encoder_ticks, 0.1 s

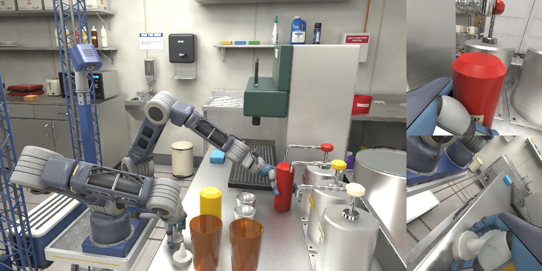R joints -79 -51 -89 114 -16 72 -92, 490 -295 14, 2 -1 -100, 0 100 -1, 48, tips 12 7 104, 19 67 105, 5 67 106, -8 36 47. L joints -43 29 -36 102 -48 -13 127, 823 -56 80, 46 -66 -60, -82 -58 1, 63, tips 11 -1 105, 17 -80 107, 3 -72 106, -12 -75 103. Torso joints 375. Camera 709 -1013 554, -17 94 -29, 98 18 0
1151,1464,1039,3350,1865,2872,1005,48,12,7,104,19,67,105,5,67,106,-8,36,47,1564,2375,1637,3212,1505,1902,3493,63,11,-1,105,17,-80,107,3,-72,106,-12,-75,103,375

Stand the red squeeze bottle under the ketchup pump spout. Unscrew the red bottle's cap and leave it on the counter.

1150,1463,1038,3350,1865,2872,1004,69,12,-3,104,19,79,105,5,79,105,-8,35,51,1566,2374,1639,3212,1502,1903,3494,50,13,-4,106,17,-78,108,3,-73,106,-12,-77,103,375
